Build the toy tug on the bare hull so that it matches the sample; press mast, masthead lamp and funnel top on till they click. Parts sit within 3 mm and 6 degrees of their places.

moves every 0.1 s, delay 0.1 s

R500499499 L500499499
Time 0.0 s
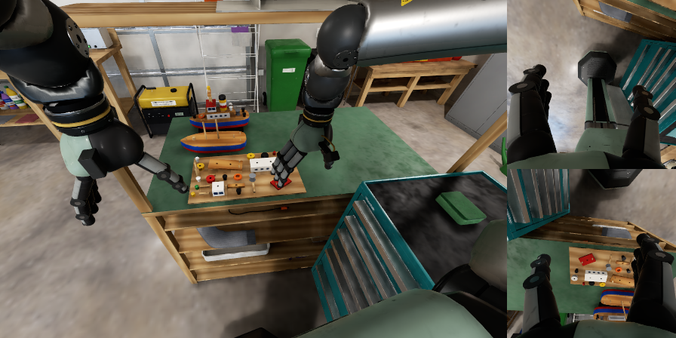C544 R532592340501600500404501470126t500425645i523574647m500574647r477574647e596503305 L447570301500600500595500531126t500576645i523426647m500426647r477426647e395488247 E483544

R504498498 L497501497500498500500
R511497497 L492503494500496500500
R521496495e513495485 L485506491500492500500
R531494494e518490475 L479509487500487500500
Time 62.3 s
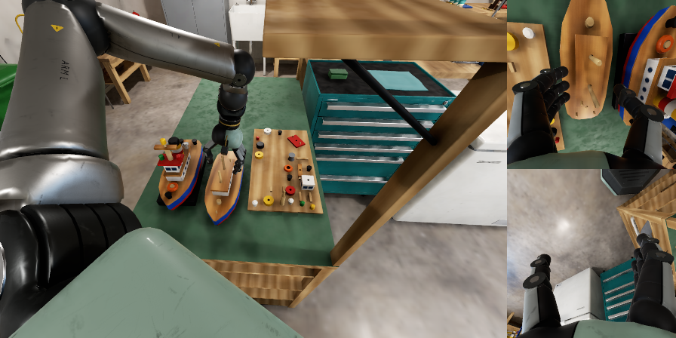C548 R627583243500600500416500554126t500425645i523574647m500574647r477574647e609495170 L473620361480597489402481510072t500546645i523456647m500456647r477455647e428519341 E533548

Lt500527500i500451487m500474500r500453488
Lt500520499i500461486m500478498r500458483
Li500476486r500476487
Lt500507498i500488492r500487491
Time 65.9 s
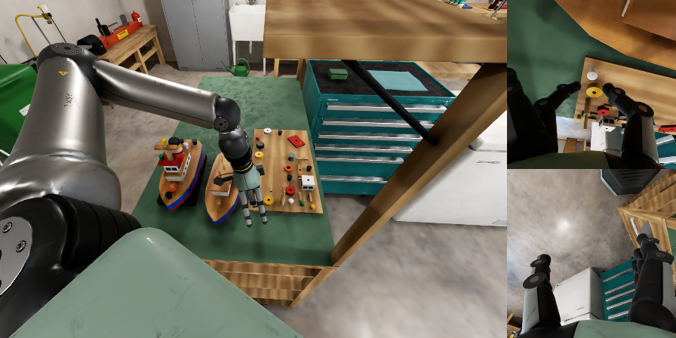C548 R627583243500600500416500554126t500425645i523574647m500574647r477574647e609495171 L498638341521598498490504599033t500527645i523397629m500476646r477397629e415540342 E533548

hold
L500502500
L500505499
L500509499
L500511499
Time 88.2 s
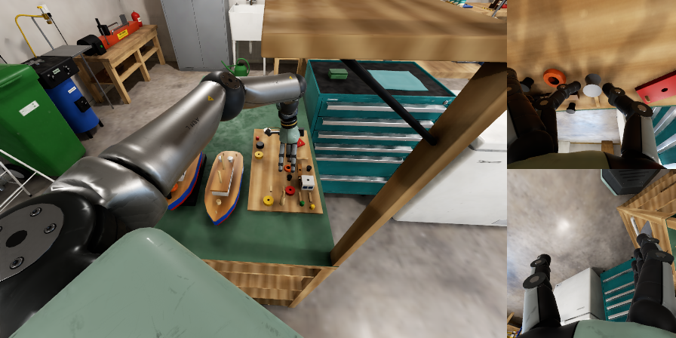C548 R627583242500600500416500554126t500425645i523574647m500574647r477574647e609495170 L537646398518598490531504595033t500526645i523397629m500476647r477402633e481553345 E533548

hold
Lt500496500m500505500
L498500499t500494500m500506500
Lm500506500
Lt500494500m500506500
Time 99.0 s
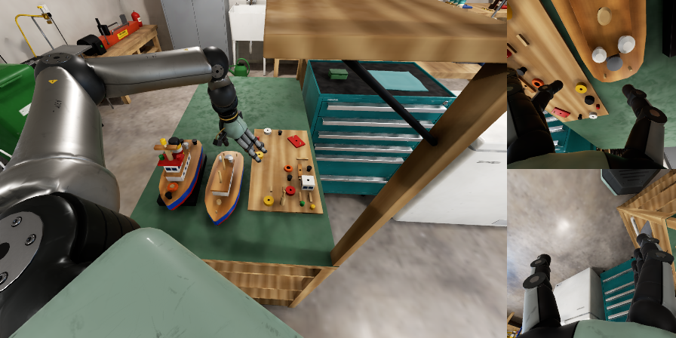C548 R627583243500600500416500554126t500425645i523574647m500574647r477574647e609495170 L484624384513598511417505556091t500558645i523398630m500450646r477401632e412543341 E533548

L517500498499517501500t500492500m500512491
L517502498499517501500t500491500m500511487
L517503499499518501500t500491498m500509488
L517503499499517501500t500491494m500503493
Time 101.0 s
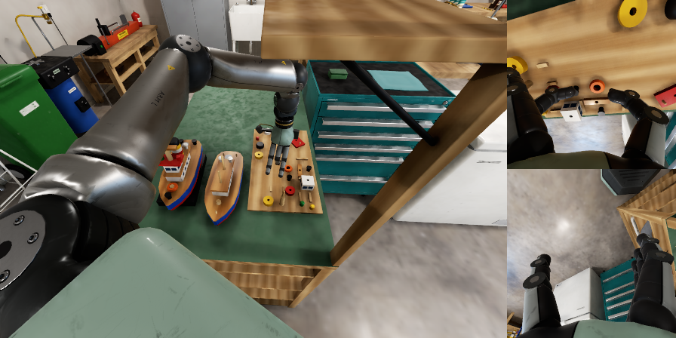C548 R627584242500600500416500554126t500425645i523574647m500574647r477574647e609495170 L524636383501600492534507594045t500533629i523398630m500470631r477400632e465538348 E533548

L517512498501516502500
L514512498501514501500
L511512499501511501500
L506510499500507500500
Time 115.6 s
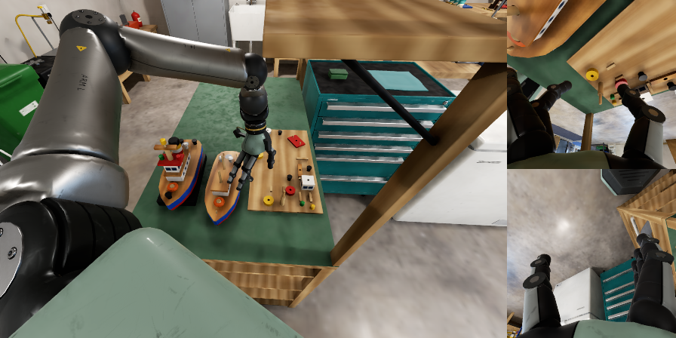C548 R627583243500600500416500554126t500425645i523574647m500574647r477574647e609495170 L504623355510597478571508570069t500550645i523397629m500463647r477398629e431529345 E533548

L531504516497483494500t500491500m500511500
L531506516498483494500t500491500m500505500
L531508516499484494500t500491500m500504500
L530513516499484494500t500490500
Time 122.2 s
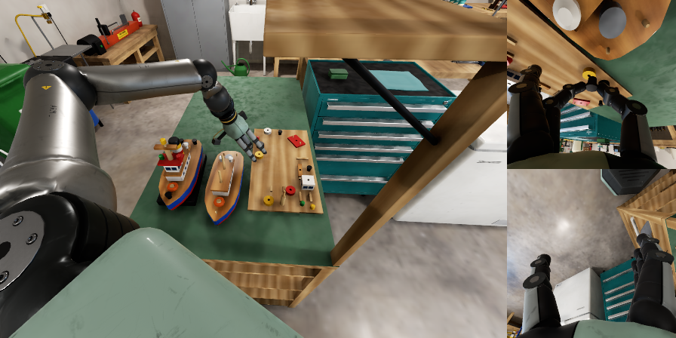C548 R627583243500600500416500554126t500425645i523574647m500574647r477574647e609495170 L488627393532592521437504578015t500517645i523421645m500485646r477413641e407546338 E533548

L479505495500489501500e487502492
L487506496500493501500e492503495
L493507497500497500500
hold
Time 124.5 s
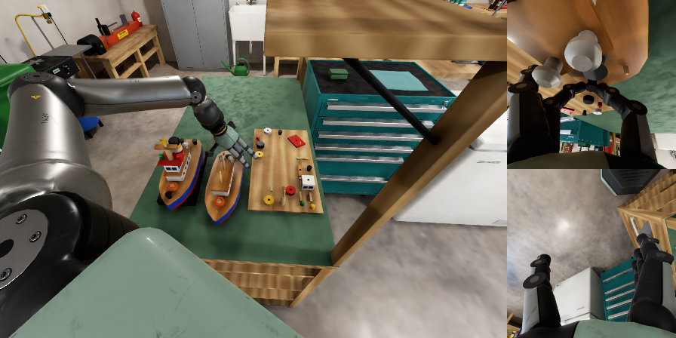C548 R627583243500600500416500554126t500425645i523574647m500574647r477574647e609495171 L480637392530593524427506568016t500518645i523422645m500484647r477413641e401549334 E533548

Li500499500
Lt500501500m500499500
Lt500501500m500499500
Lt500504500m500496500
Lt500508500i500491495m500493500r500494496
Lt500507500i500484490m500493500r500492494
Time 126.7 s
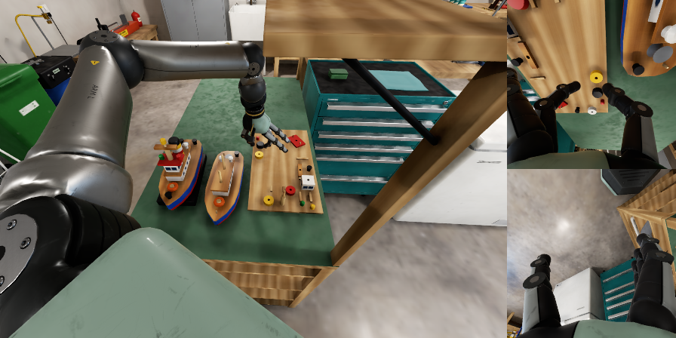C548 R627583242500600500416500554126t500425645i523574647m500574647r477574647e609495170 L504623388509599512403506523033t500526645i523398629m500475647r477397629e432536347 E533548

L526500496493484501500e540496504
L525502496493485501500e538498502
L525503496492485500500e538500501
L526502496492484499500e535503500
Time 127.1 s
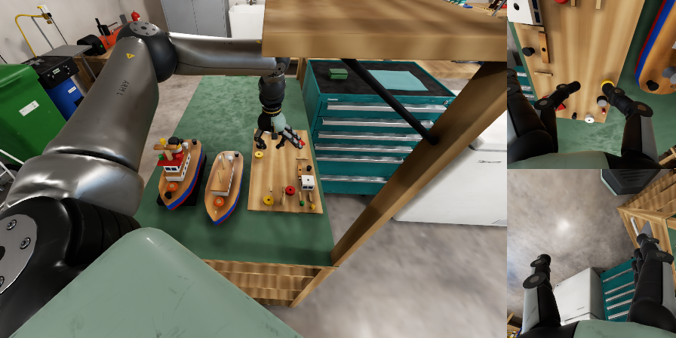C548 R627583242500600500416500554126t500425645i523574647m500574647r477574647e609495170 L515624387505600502400505498033t500526645i523398629m500475647r477397629e449533348 E533548

L524503495492484499500e531506499
L524505495492485499500e531507498
L525505496493485498500e531506497
L525505496493484497500
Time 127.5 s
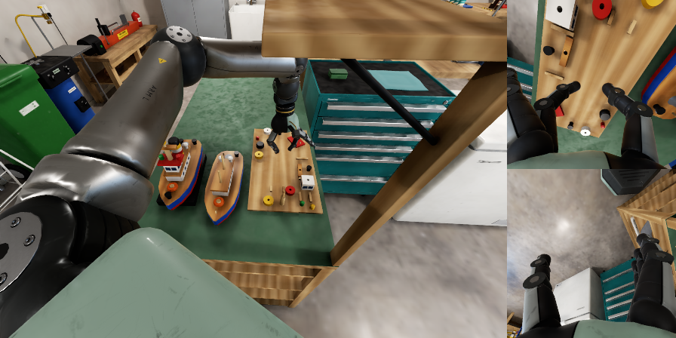C548 R627583242500600500416500554126t500425645i523574647m500574647r477574647e609495170 L526626385507599491404505474033t500526645i523398629m500475647r477397629e463535348 E533548

L524507496492484497500
L523507496493485497500
L524508496493484496500
L524509496493484495500
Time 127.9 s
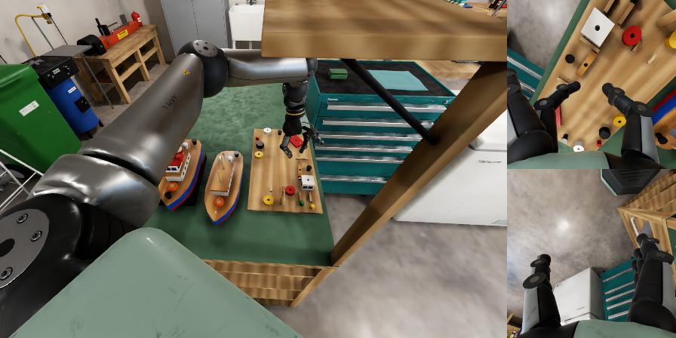C548 R627583242500600500416500554126t500425645i523574647m500574647r477574647e609495170 L538629384515597483413504451033t500526645i523398629m500475647r477397629e473540347 E533548

L524511496494485495500
L523512495494485495500
L518513496495487496500
L514513497497490496500
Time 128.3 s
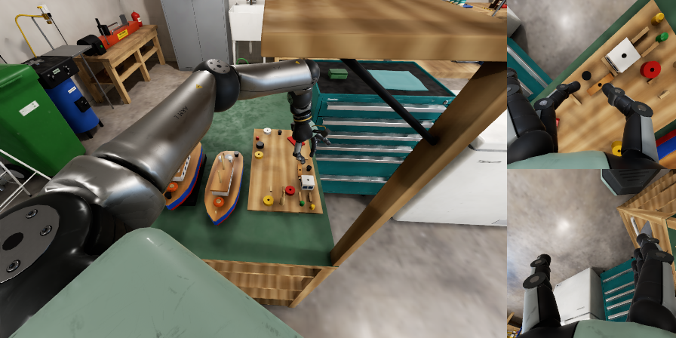C548 R627583242500600500416500554126t500425645i523574647m500574647r477574647e609495170 L549634382526594478427504432033t500526645i523398629m500475647r477397629e478548346 E533548

L508511498498494497500
L502508498499497498500
L500503499
hold
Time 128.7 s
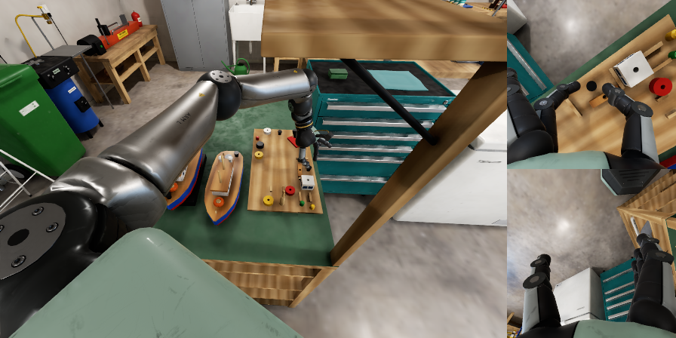C548 R627583242500600500416500554126t500425645i523574647m500574647r477574647e609495170 L553638382530593478433504426033t500526645i523398629m500475647r477397629e479553346 E533548

hold
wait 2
L498499499
L497499499
hold
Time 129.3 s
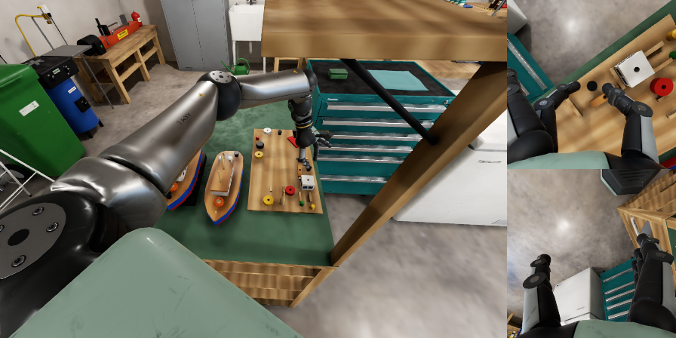C548 R627583242500600500416500554126t500425645i523574647m500574647r477574647e609495170 L553638382531593478433504426033t500526645i523398629m500475647r477397629e479553346 E533548

hold
hold
L498502499
L498505499
L498509500
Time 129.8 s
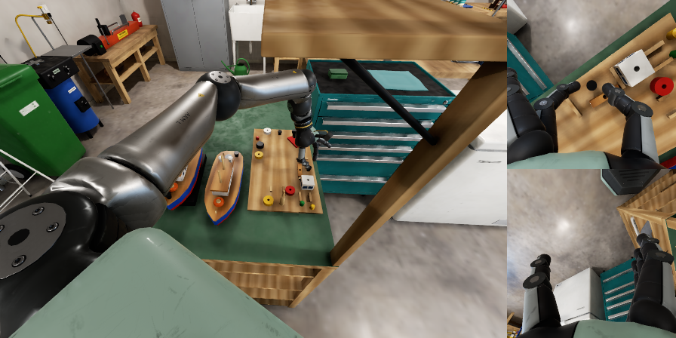C548 R627583242500600500416500554126t500425645i523574647m500574647r477574647e609495170 L552639382531593478433504426033t500526645i523398629m500475647r477397629e479554346 E533548

L498511500
L499510500
L499509499
L499506499
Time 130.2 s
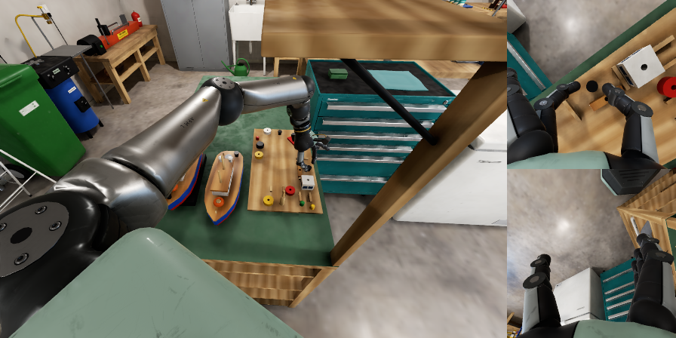C548 R627583242500600500416500554126t500425645i523574647m500574647r477574647e609495170 L552644383531593478433504426033t500526645i523398629m500475647r477397629e480556346 E533548

L498504499
hold
hold
hold
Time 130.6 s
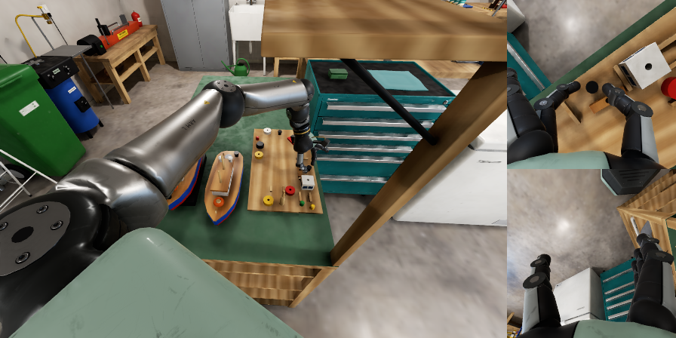C548 R627583242500600500416500554126t500425645i523574647m500574647r477574647e609495170 L552645383531593478433504426033t500526645i523398629m500475647r477397629e480557345 E533548

Lt500496500m500504500
Lt500495500m500506500
Lt500495500
Lt500495500m500506500
Lt500495500m500506500
Lt500495500m500506500
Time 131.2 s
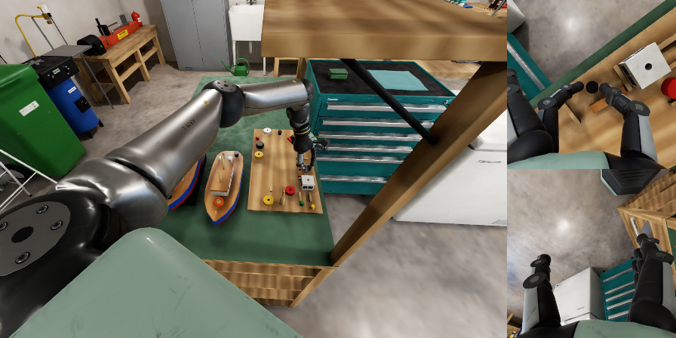C548 R627583242500600500416500554126t500425645i523574647m500574647r477574647e609495170 L552645383531593478433504426021t500520645i523398629m500482647r477397629e480557345 E533548

Lt500495500m500506500
Lt500498499m500504498
Lt500495498i500504504m500509496r500504504
L499500498t500494497i500506505m500511495r500506505
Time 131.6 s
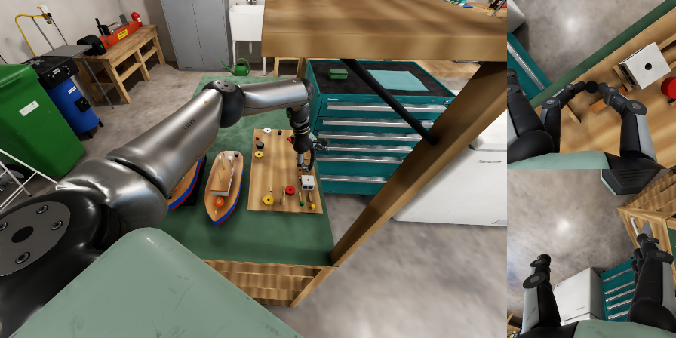C548 R627583242500600500416500554126t500425645i523574647m500574647r477574647e609495170 L552645383531593478433505426016t500518645i523398629m500484648r477397629e480557345 E533548

L498495498t500493497i500506505m500511496r500506505
L496486499i500506505r500506505
L485479501500498501500t500493498i500506505r500506505
L469477503500497501500i500507505r500507505e466483510
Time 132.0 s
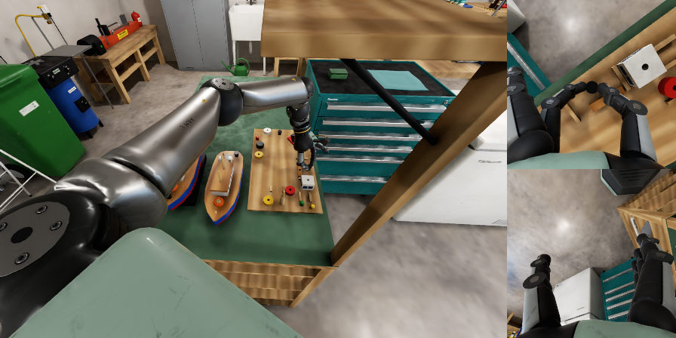C548 R627583242500600500416500554126t500425645i523574647m500574647r477574647e608495170 L551642382530593478433504426015t500518645i523404635m500485647r477404635e476555347 E533548

L457478505500497500500
L450481506500496500500
L448485506500496500500i500505503r500505503
L447486507500496500500i500506503r500506503
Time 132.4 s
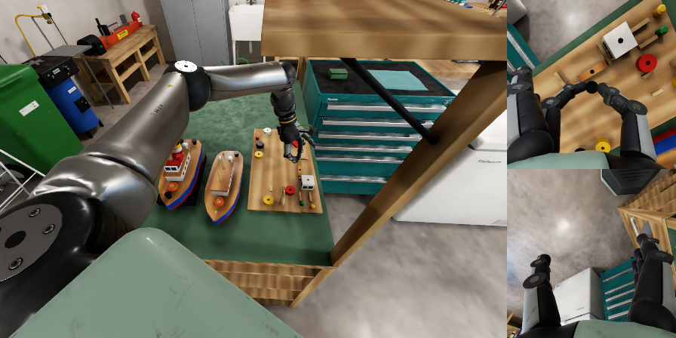C548 R627583242500600500416500554126t500425645i523574647m500574647r477574647e609495170 L536634384531593480437504423015t500518645i523411639m500485647r477410639e459550350 E533548

L448489506499495500500
L449490506499495500500i500505502r500505502
L449491506500496500500i500505502r500505502
L448492507500496500500i500505502r500505502e463493492
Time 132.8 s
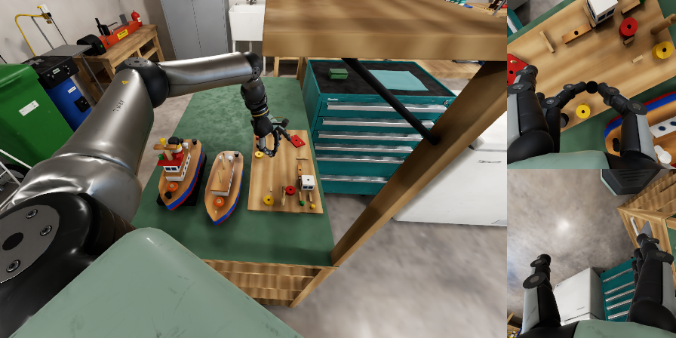C548 R627583242500600500416500554126t500425645i523574647m500574647r477574647e609495170 L510629388533593482443504418015t500518645i523418643m500485647r477418643e433548348 E533548

L446494507500496500500
L447495506500496500500
L447497506500495501500
L448499506500495501500
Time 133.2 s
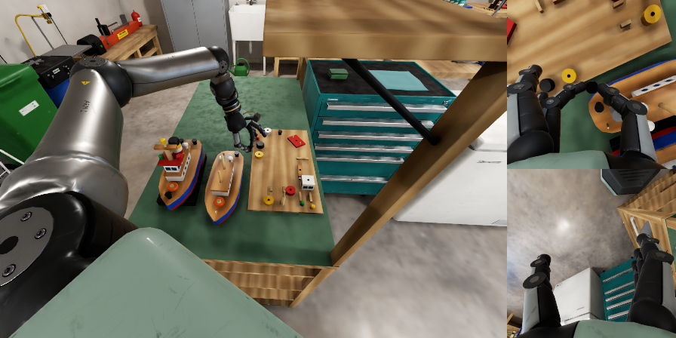C548 R627583242500600500416500554126t500425645i523574647m500574647r477574647e609495170 L490627390534593485448505415015t500518645i523421644m500485647r477421644e420547345 E533548

L452503506500496500500e479496489
L461506504499497500500e484495492
L473507503500498501500
L486508501500499501500
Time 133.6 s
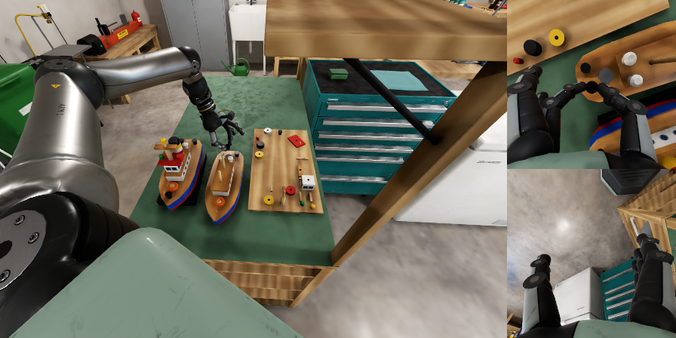C548 R627583243500600500416500554126t500425645i523574647m500574647r477574647e609495170 L470628393535593486454504412015t500518645i523422644m500485647r477422644e410545340 E533548

L495506500
hold
hold
hold
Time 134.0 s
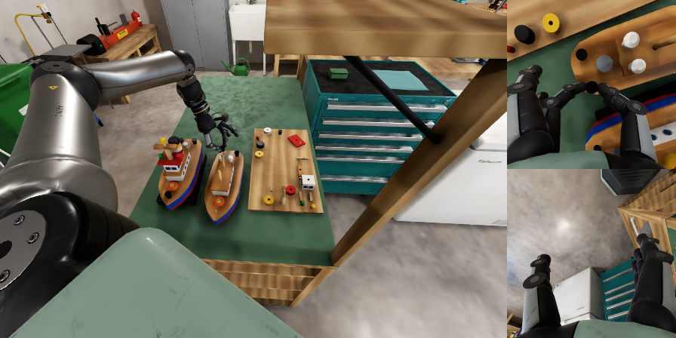C548 R627583243500600500416500554126t500425645i523574647m500574647r477574647e609495170 L466630394535593486454504411015t500518645i523422644m500485647r477422644e409546339 E533548

hold
hold
L501499498
L502499498
hold
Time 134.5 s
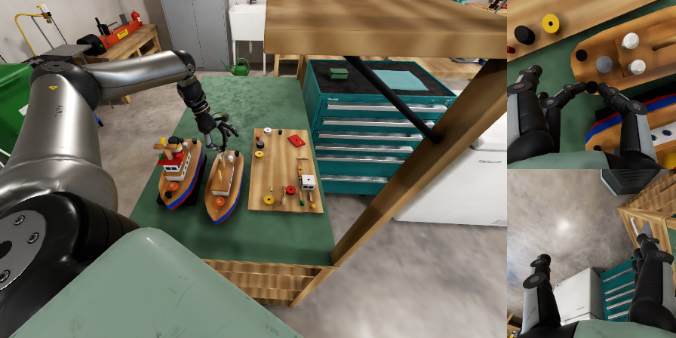C548 R627583243500600500416500554126t500425645i523574647m500574647r477574647e609495170 L466630393534593486454504411015t500518645i523422644m500485647r477422644e409546339 E533548

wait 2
L499500499
L499502500501500499500
L499504500502500499500
L500504500
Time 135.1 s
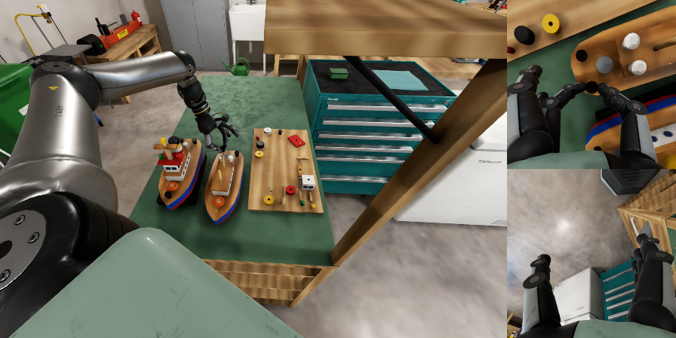C548 R627583243500600500416500554126t500425645i523574647m500574647r477574647e609495170 L466631394535593487454504411015t500518645i523422644m500485647r477422644e408547339 E533548

L500504499
L500505499
L500505499
L500504499
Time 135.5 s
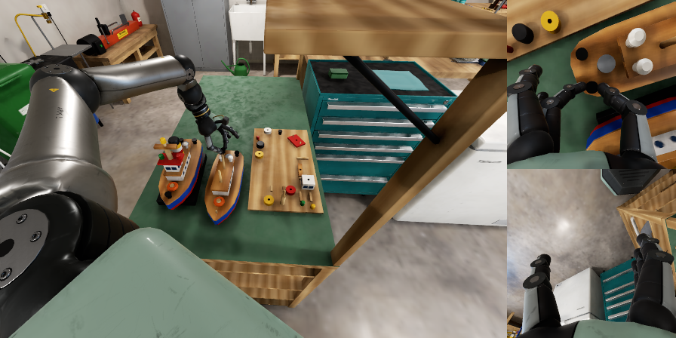C548 R627583243500600500416500554126t500425645i523574647m500574647r477574647e609495170 L466633394535593488454506411015t500518645i523422644m500485647r477422644e408548339 E533548

L500504499
L500505499
L500503499
hold
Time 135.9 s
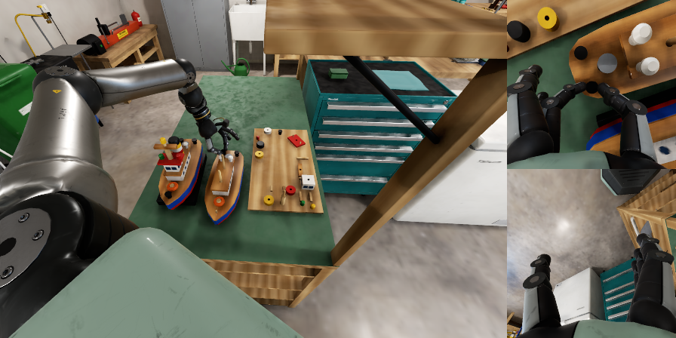C548 R627583243500600500416500554126t500425645i523574647m500574647r477574647e609495170 L466636394535593488454506411015t500518645i523422644m500485647r477422644e408548339 E533548

hold
Lt500495498m500507498
Lt500499500m500502500
Lt500501500m500499500
hold
Lt500501500
Lt500501500m500499500
Lt500504500m500496500
Lt500508500i500491496m500492500r500491496
Lt500510500i500484491m500490500r500484491
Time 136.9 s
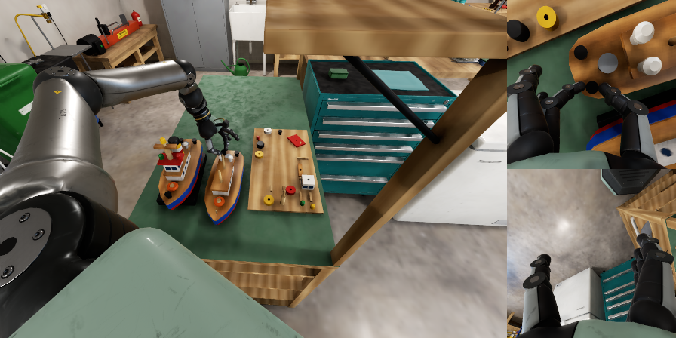C548 R627583243500600500416500554126t500425645i523574647m500574647r477574647e609495170 L466636394535593488454506411022t500521645i523421644m500482647r477421644e408549339 E533548

Lt500511500i500484490m500489500r500484490
Lt500509500i500487491m500490500r500487491
Li500490493r500490493
Li500493495r500493495
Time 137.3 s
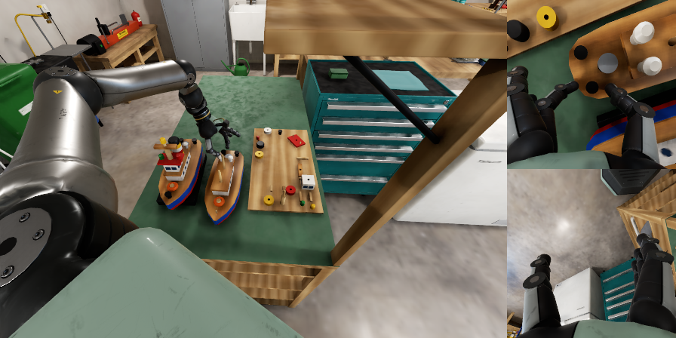C548 R627583243500600500416500554126t500425645i523574647m500574647r477574647e609495170 L466636394535593488454506411045t500532645i523404634m500470647r477403634e408549339 E533548

Li500496497r500496497
L499497498
L500490498i500499499
L502481499501501501500
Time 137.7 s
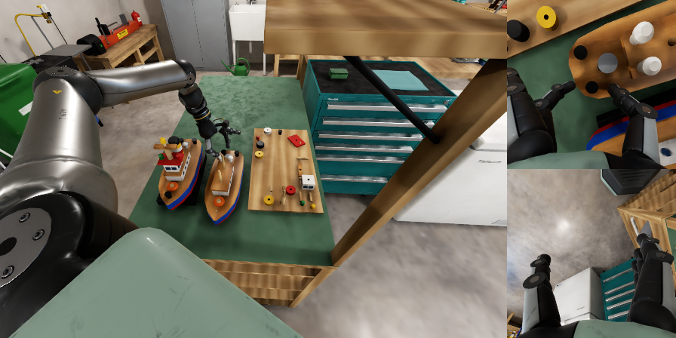C548 R627583243500600500416500554126t500425645i523574647m500574647r477574647e609495170 L466636394535593488454506411049t500534645i523398630m500467647r477398630e408549339 E533548

L510471501502504503500
L519467503502508505500e523479511
L528476505503511507500e536475515
L533488505505513508500
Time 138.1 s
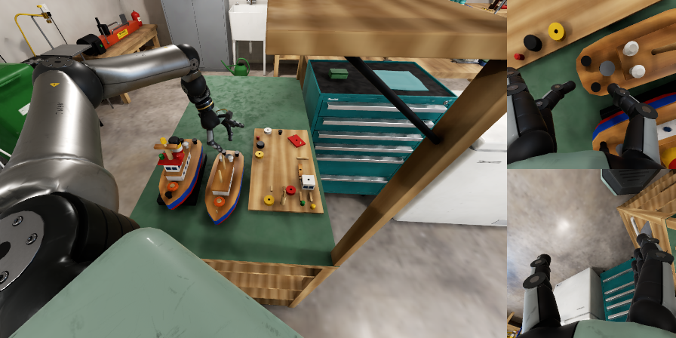C548 R627583243500600500416500554126t500425645i523574647m500574647r477574647e610495170 L471626395531594488449506414049t500534645i523399630m500467647r477398630e412544341 E533548

L533498505506514508500
L533503505506514508500
L532509505506514507500
L533513505507514507500
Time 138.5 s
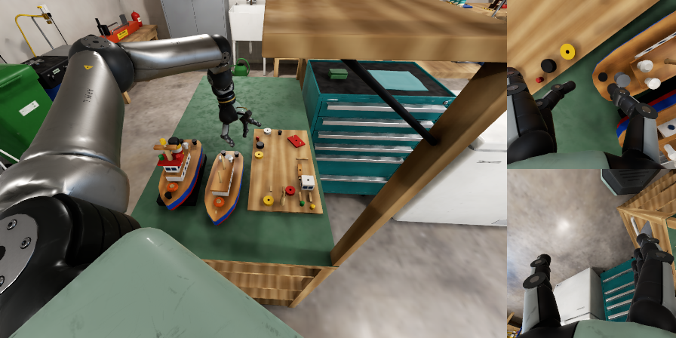C548 R627583242500600500416500554126t500425645i523574647m500574647r477574647e609495170 L486625398515598491430505429049t500534645i523399630m500467647r477398630e434538347 E533548

L532517505507514507500
L530520504507513506500
L525523503506511504500
L517522502505508502500
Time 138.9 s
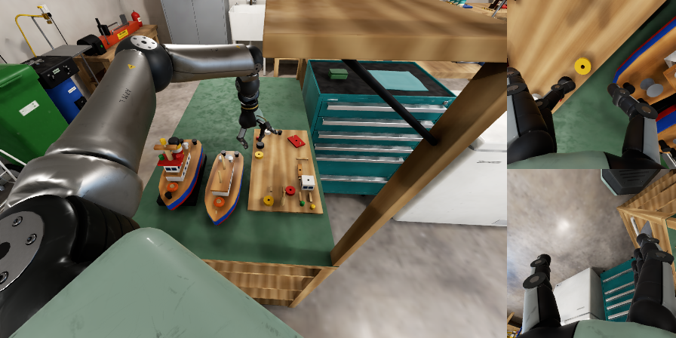C548 R627583242500600500416500554126t500425645i523574647m500574647r477574647e609495170 L499633401504600499416503445049t500534645i523399630m500467647r477398630e450541350 E533548

L508516501503504501500
L502509500
L500504499
hold
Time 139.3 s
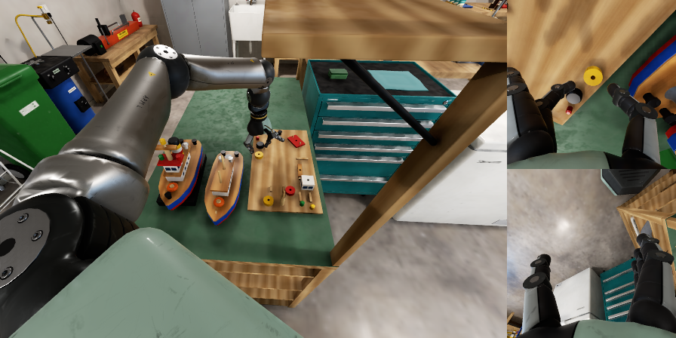C548 R627583242500600500416500554126t500425645i523574647m500574647r477574647e609495170 L503639402503600502413503450049t500534645i523399630m500467647r477398630e453543350 E533548

hold
L499499499
L499502499
L499505499500501500500
L499508498
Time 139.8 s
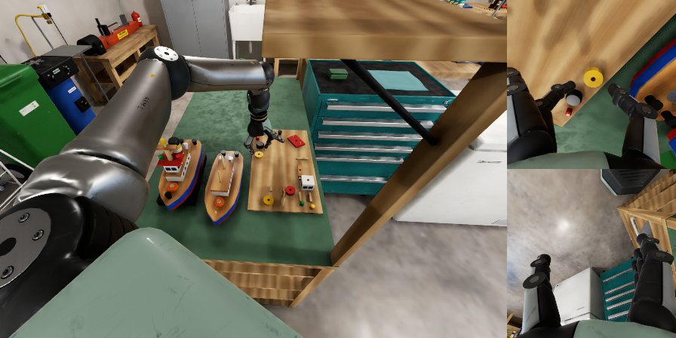C548 R627583242500600500416500554126t500425645i523574647m500574647r477574647e609495170 L503640402503600502413503450049t500534645i523399630m500467647r477398630e453544350 E533548

L499510498
L499510498
L499509499
L499506499
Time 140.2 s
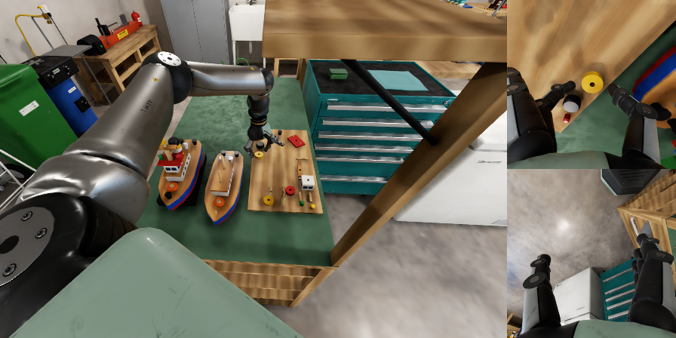C548 R627583242500600500416500554126t500425645i523574647m500574647r477574647e609495170 L503645401503600502413503451049t500534645i523399630m500467647r477398630e453546350 E533548

L499504499
hold
L500500499
hold
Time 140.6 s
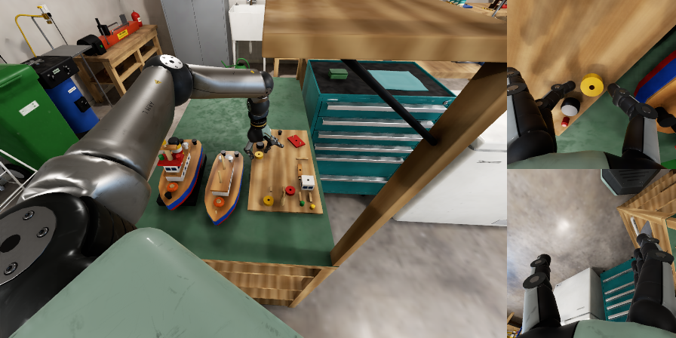C548 R627583242500600500416500554126t500425645i523574647m500574647r477574647e609495170 L503647402503600502413503451049t500534645i523399630m500467647r477398630e453547350 E533548

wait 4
L498500499
hold
hold
hold
Lt500496500m500504500
L500498499t500494500m500505500
